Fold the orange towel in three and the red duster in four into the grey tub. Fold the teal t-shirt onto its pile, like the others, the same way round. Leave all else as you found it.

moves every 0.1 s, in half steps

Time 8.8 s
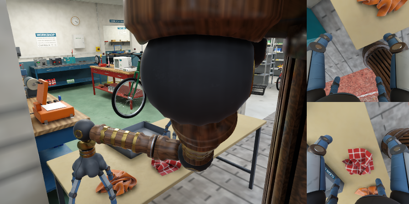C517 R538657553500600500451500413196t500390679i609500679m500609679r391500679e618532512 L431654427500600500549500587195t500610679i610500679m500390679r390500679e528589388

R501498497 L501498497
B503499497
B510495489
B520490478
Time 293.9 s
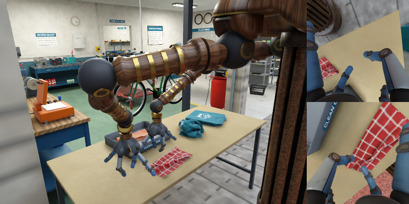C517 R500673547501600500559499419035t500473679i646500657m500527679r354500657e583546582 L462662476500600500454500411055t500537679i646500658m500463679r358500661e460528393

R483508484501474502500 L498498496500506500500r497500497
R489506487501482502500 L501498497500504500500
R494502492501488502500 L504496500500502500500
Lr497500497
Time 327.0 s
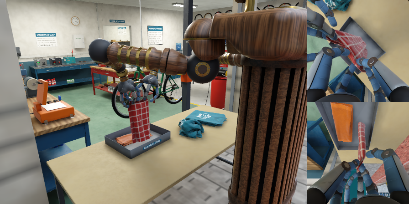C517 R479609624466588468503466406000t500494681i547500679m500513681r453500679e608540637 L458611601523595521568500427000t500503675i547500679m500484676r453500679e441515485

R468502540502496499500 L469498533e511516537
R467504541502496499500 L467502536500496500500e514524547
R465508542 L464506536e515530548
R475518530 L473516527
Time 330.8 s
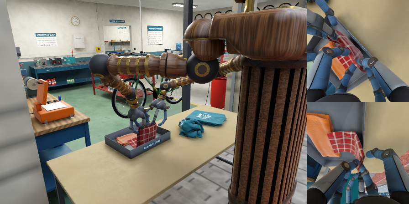C517 R495652609466588467501465406000t500494681i547500679m500513681r453500679e620563636 L474653585521596521570500428000t500503675i548500679m500484676r453500679e439529484

R505458497502498499500 L501456493
R504458498502496499500 L500458496499500498500
R502462499e495480504 L498462496e498486496
R502466499e495480504 L498466496e498486496
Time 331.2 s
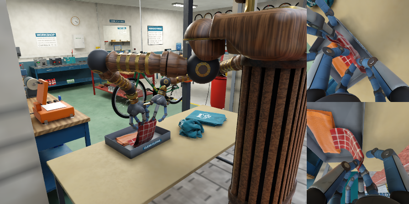C517 R495643608466588467502466406000t500494681i547500678m500513681r453500679e621558637 L474644585521595521570500428000t500503675i548500679m500484676r453500679e439524481

R503472501500498500500e496486502 L499472498502500499500e500492496
R503480501 L499478498
R503488501 L499486498
hold
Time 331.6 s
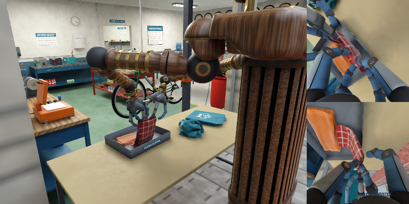C517 R495639609467588467503466406000t500494681i547500678m500513681r453500679e621556638 L474640585522595521570500428000t500503675i548500679m500484676r453500679e439522480

hold
hold
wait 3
L500500496
R505508497503502501500 L502510495
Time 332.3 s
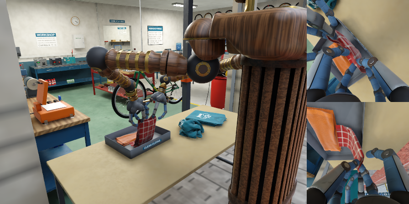C517 R495639609466588467503466406000t500494681i547500678m500513681r453500679e621556638 L474640585522595521570500428000t500503675i548500679m500484676r453500679e439522480

R508522494 L504522494500502500500
R510536493502502499500 L504534494498504501500
R509544496500504500500e499524494 L502544495499506503500e504534518
R507548496501506502500e499524494 L500550496499506503500e505536520
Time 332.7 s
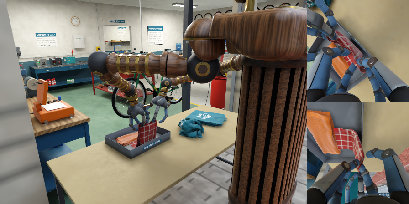C517 R496648607465588468501466406000t500494681i547500678m500513681r453500679e622559637 L474649584522595520567500426000t500503675i548500679m500484676r453500679e439527482

R506548499502506499500e500514496 L499548498e504538518
R503548501499508498500e488528490 L496548500e504542518
R499548503498508496500 L493546504e507542519
R495544509496510497500 L486542512e509542522
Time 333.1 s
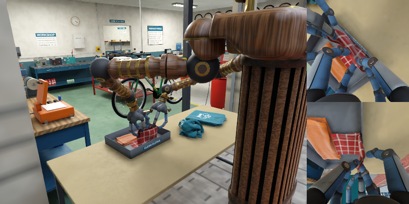C517 R495659608464588469495465406000t500494681i547500678m500513681r453500679e621565635 L473660585522596519567499425000t500503675i548500679m500484676r453500679e440535485

R489536514496510497500 L481538516499500503500
R484534521496510497500 L477534520
R478530528496512497500 L470528526499500503500
R477532527495512498500 L470532526
